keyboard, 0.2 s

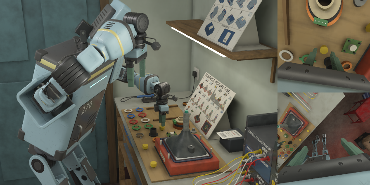R -14 400 1251, 0 100 0, -34 0 -94, 110. L 120 865 1861, 0 100 0, 21 0 -98, 44. Base. Camera 926, -1 34 94, 100 2 0

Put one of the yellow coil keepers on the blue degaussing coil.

L> a1 f16
